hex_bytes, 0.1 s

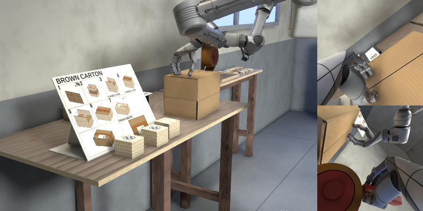R 249 156 2003, -85 0 52, -51 -21 -84, 17, tips 15 29 135, 25 60 133, 7 64 135, -10 68 133. L 119 282 1802, -1 100 1, 85 1 -52, 41, tips 14 -24 133, 25 -81 135, 6 -81 135, -11 -84 132. Base. Camera 485, 0 24 97, 100 0 0

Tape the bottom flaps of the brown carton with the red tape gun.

7A781A8037F8808806FB38008008008008008008008008008057F87F480080080080080080088A800800800800800800800800800800800800800800800
